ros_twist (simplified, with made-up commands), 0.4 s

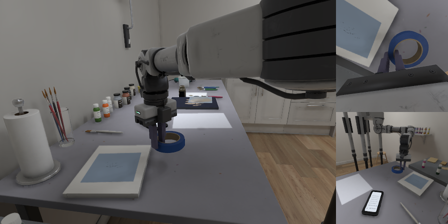R 700 -253 76, 0 0 -100, -85 -52 0, 15. Camera 748 239 343, -15 -93 -33, -98 17 -4

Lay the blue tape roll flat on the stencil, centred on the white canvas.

twist: {linear: {x: 0.220, y: 0.022, z: 0.004}, angular: {x: -0.01, y: 0.00, z: 0.00}}
gripper: {position: 0.000}
